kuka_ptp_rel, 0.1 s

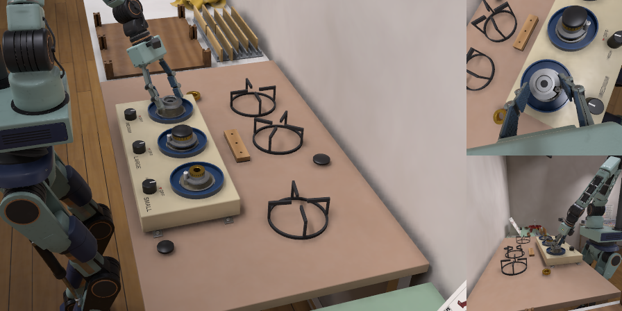R joints -83 37 -52 134 -4 21 93, 387 101 108, 31 -39 -87, -78 -62 0, 71. Torso joints 398. Base. Camera 181 -1383 966, 22 78 -59, 96 -26 0

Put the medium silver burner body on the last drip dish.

PTP_REL {A1 0.21, A2 0.30, A3 0.29, A4 0.10, A5 0.16, A6 -0.38, A7 0.04}
GRIP(62.0)
